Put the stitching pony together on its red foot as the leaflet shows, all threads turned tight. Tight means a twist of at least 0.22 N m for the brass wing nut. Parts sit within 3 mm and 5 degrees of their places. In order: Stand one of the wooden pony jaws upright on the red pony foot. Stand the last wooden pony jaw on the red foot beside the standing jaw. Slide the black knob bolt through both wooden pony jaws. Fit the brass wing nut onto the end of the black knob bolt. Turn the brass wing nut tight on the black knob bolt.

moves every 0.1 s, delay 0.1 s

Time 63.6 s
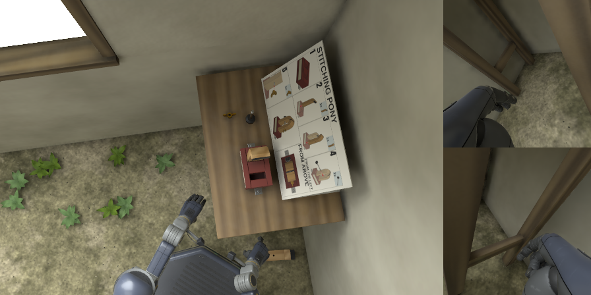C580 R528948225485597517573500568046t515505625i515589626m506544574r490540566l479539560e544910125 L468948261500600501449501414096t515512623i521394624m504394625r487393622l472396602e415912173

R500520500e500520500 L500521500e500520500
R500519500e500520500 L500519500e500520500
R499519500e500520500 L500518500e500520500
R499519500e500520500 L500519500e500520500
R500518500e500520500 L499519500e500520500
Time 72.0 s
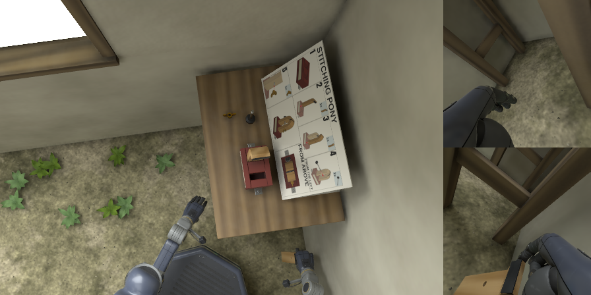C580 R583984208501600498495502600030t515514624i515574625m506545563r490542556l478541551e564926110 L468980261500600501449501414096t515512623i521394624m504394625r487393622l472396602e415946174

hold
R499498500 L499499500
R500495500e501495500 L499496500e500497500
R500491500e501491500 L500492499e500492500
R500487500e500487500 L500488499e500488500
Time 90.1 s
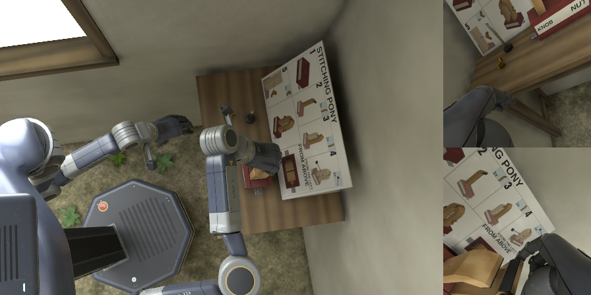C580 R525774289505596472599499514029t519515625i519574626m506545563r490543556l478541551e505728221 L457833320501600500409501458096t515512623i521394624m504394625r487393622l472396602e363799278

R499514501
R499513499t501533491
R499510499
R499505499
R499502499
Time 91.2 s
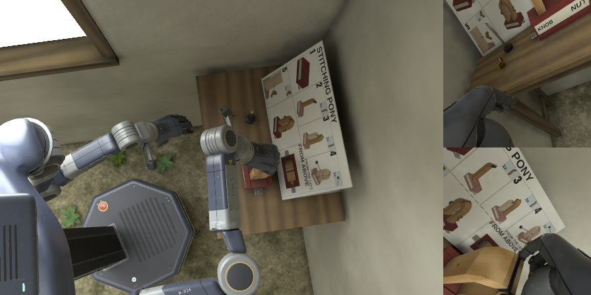C580 R525782290504596471599500514029t519515625i519574626m506545563r490543556l478541551e505732222 L457833320501600500409501458096t515512623i520394624m504403625r487398622l472397603e363799278

Lm502543453r502555450l507563472
Li498500500m502519463r502528451l505543452
Lr501506472
Ll500500481
Lr500499497
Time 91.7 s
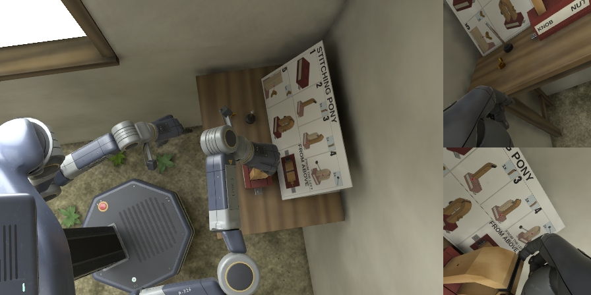C580 R525782290504596471599500514029t519515625i519574626m506545563r490543556l478541551e505732222 L457833320501600500409501458072t515512623i516395624m506456575r490460569l478461563e363799278

Rt500517497i500483496 L503498501499499499500t500492501i499508501r500499498l501500498
Rt500499500i500499500 L508495503498498498500t500488501i500511501
Rt500498500i500501500 L516490507495496496500t500487501i500512501
Rt500498500i501503500 L525485511492494494500t500487500i500513500
R499498500t500497500i501503500 L533481514490492492500t500487500i500513500
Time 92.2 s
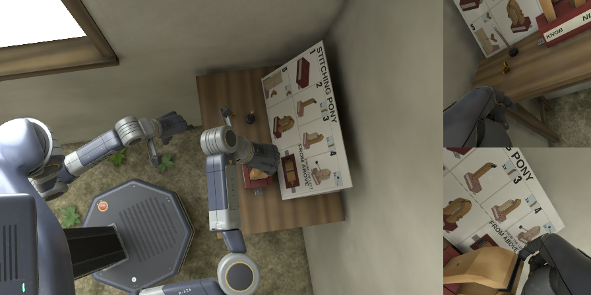C580 R525782290504596471599500514033t519513625i519576626m506545563r490543556l478541551e505732222 L462830322505600495412502453053t515500624i515407625m506457575r490460566l479461560e368800279

R499492502t499494500i500508500m500499503r500499502l500499501e499493504 L538479516489491491500t500495500i500505500l500500499
R498484504t498491500i498511500m500499506r500496504l501497503e499490505 L540480517489490490500t501485499i501514499m500500497r500500498l500500498
R497478505t497494500i497509500r500499505l501498505e497489508 L540484517488490490500t500498500i500503500m500500499r500501500l500500499
R497478505i497505500m500500506r500499503e497489507 L541491518488490490500t500487499i500514499m500500498r500500498l500499499
R498482504t498500500m500500505r500501505e497489506 L542499518488490489500t499503500i499496500m500500502r500500501l500500501
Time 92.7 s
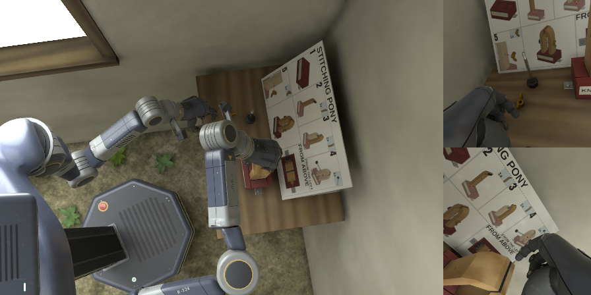C580 R525775292504596471599500514046t517505625i517587626m506544569r490541560l479539555e504728224 L486821331525594475422504437031t516485624i516422625m506457573r490460565l479461559e388805290

R499489503m500500505l500501503e498495503 L542506517488490489500
R499495501t499501500e499500502 L543510517489490490500
Rr500500502l500500503e499498502 L540512515490491491500
L534514510492493493500
Rr500499501 L525512505495495495500
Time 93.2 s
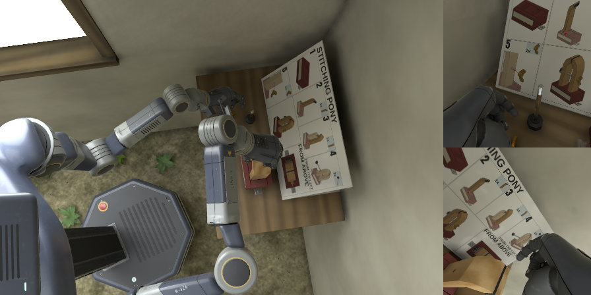C580 R524772293504596471599500514046t515505625i516588626m506544574r490541564l478540558e503725226 L508824339544581462434501425034t515487624i515419625m506457575r490460566l478461560e403804299

Rr500499501 L515508501497497496500
R499499498 L506506499499498498500
hold
hold
hold
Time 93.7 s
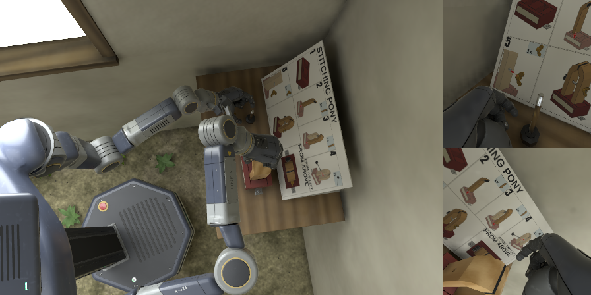C580 R524771293504596471599500514046t515505625i516588626m506544574r490540566l478539559e503725226 L516828340551577460438500421035t515487624i515419625m506457575r490460566l478461560e407803301

hold
hold
R500500499
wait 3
L501502498t500494500i500505500
L503505496
L506508494i500505500
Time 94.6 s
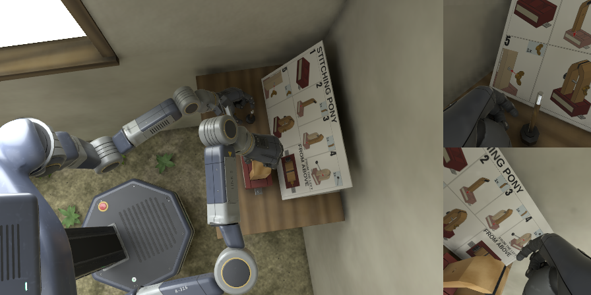C580 R525772293504596471599500514046t515505625i516588626m506544574r490540566l478539559e503725226 L517829339550577460438500421031t515485624i515421625m506457575r490460566l478461560e407803300

L507510494t500496500i500504500
L506509495t500497500i500504500
L504505496499500500500t500497500i500504500
L501502497t500497500i500504500
Lt500497500i500504500
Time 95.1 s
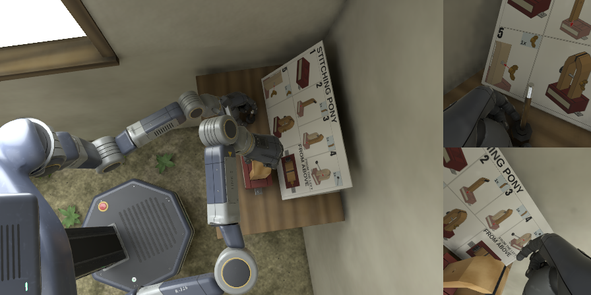C580 R525772293504596471599500514046t515505625i516588626m506544574r490540566l478539559e503725226 L520834337550576460438499421023t515480624i515427625m506457575r490460566l478461560e408803301

Lt500497500
Lt500496500i500504500
hold
Lt499499500i500504500
Lt500494499i501506499m500500499r500500499l501500499
Lt501486497i502513497m500500497r500500497l501500497
R499499500499499500500t500503500i499499500 Lt501480494i502518494
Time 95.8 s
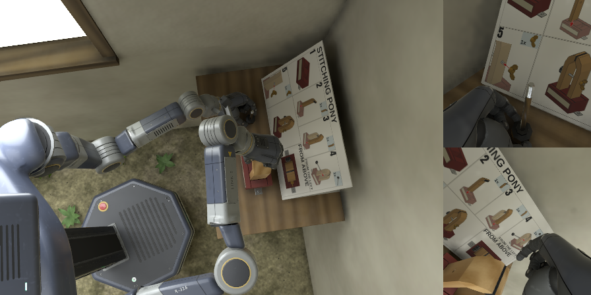C580 R525772293504596471599500514046t515505625i516588626m506544574r490540566l478539559e503725226 L520834337551576460438499421018t516477624i515431625m506457574r490460566l478461560e408803301

R497499503499497499500t500511500i499491500 L500496499m500500497r500500497
R495499507500495499500t500511500 L499492499501500500500t500483496i502516496m500500497r500500497l501499497
R492499513499491499500t500510500i500491500 L494486497502501501500t500490498i502510498m500500497
R490500519499487498500t500509500i500489500 L486484493503502502500t500492499i501508499m500500497r500500497
R489504521499484498500t500509500i500492500 L475484488505504504500t501491498i501509498m500500497r500500497l500500498
